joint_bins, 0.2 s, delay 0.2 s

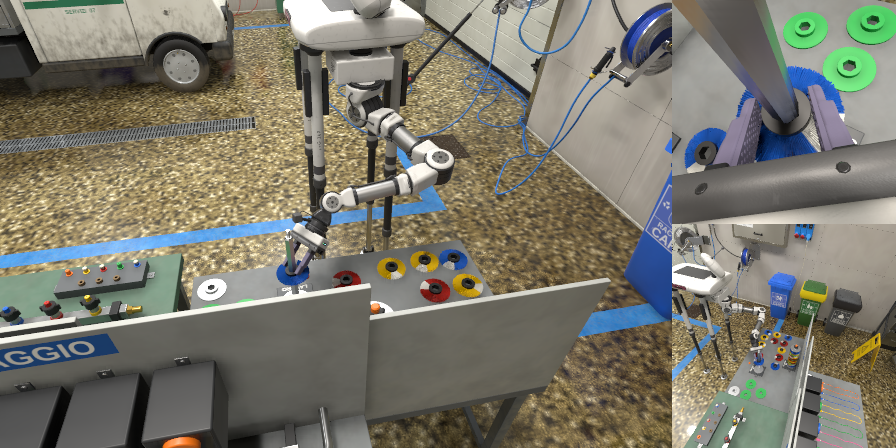R joints -31 80 101 117 -38 -45 129, 714 -343 183, 47 -63 -62, -81 -59 -1, 42. Torso joints 668. Base. Camera 1588 -380 1079, -75 15 -65, 21 98 -2

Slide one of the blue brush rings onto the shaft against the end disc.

128 114 139 117 145 137 127 75 128 128 128 128
